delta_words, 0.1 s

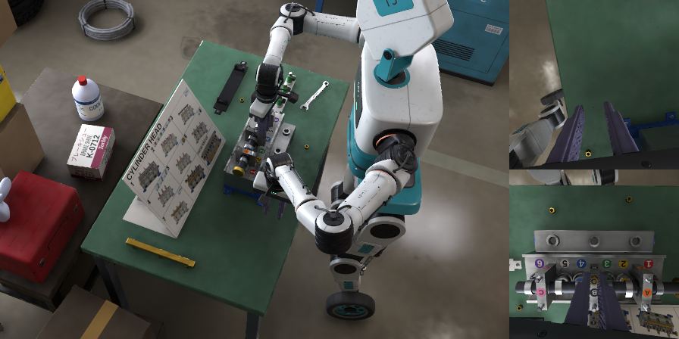R 93 1536 1191, 0 100 0, -47 0 -88, 12. L 123 1595 916, 0 100 0, -94 0 34, 32. Base. Camera 2517, 3 83 56, 100 -4 0

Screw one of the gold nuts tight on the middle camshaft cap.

R left 1 cw 28 close 12 L right 0 B500500500
